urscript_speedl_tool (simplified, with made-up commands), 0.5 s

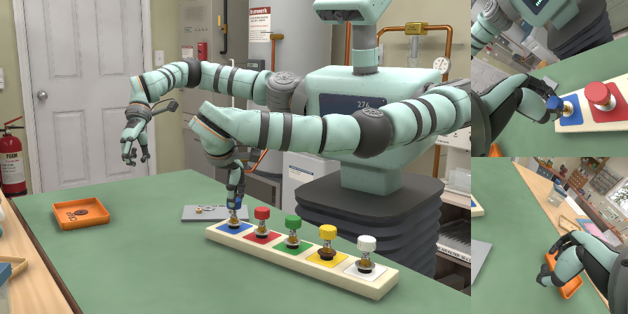R -231 283 1089, 16 98 -8, -43 0 -90, 14, tips 14 20 90, 14 58 92, 6 36 62. L -3 318 930, 0 100 1, -24 1 -97, 22, tips 14 -21 104, 20 -56 105, 5 -56 105. Base. Camera 1263, 0 23 97, 100 0 0

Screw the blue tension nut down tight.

right: speedl(in_tool([0.000, 0.000, 0.000, 0.00, 0.00, 0.00]), a=5)
right: rq_move(208)
right: set_thumb([0.000, 0.000, 0.000])
right: set_index([0.000, 0.000, 0.000])
right: set_middle([0.000, 0.000, 0.000])
left: speedl(in_tool([0.000, 0.000, 0.001, 0.00, -0.01, -0.42]), a=5)
left: rq_move(151)
left: set_thumb([-0.001, 0.014, 0.001])
left: set_index([0.001, -0.014, 0.001])
left: set_middle([0.000, -0.014, 0.002])
set_base([0.000, 0.000, 0.000])
